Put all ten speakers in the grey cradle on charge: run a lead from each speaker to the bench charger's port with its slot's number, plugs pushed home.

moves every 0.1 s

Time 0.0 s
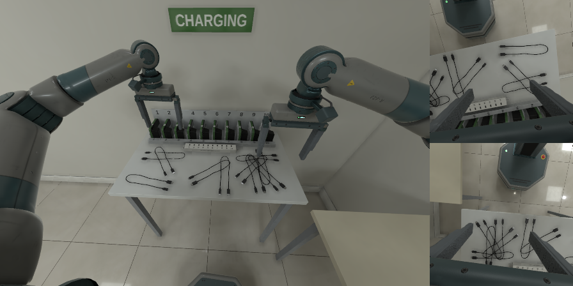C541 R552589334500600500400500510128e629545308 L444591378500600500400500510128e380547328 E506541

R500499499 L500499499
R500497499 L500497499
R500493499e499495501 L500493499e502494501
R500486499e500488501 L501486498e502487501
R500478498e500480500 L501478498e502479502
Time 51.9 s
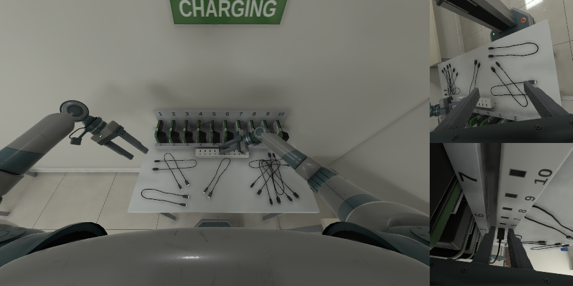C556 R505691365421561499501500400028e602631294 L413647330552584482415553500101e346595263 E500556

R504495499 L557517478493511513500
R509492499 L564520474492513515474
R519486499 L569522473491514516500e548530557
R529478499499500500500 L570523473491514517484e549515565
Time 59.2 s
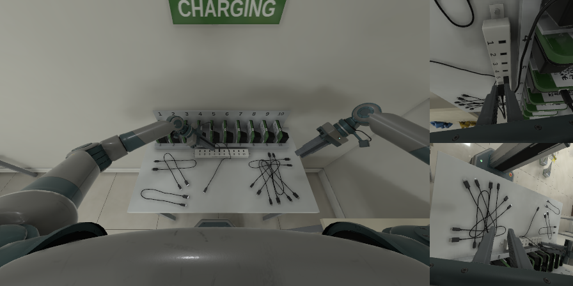C556 R595649334445582484417444499028e658578265 L495679362567574496498507600015e389613307 E500556

L500521509508501495500
L500516503
L500512500
hold
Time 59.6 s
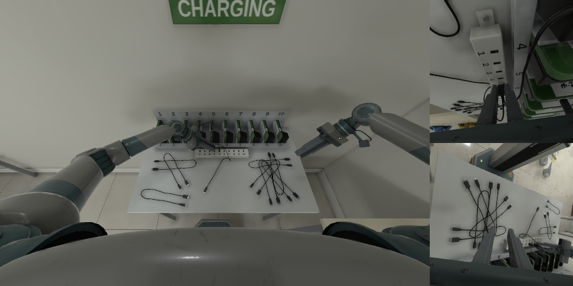C556 R595649334445582484417444499028e658578265 L495686365570571501499500600015e390617304 E500556

hold
hold
L499500499
hold
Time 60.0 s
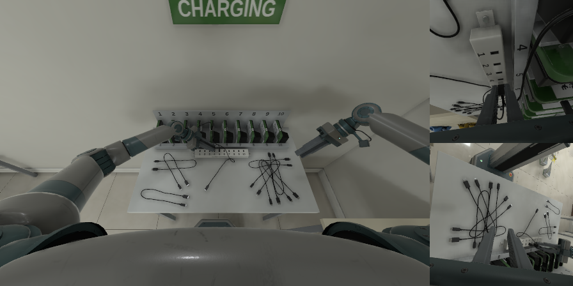C556 R595649334445582484417444499028e658578265 L495686365570571501499500600015e391618304 E500556

hold
hold
hold
hold
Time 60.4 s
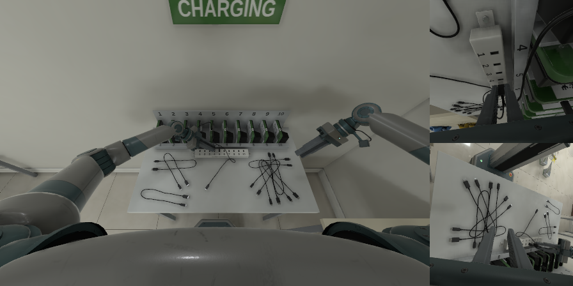C556 R595649334445582484417444499028e658578265 L495686365570571501499500600015e391618304 E500556

L499501499
L499503499501500499500
L499505499
L499505499
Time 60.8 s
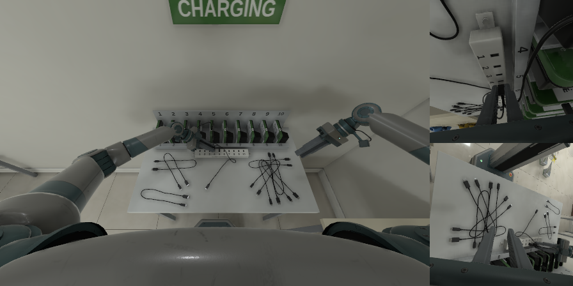C556 R595649334445582484417444499028e658578265 L495688365571571501499500600015e391618303 E500556

L499505499501500500500
L499506499
L499507499
L499508499
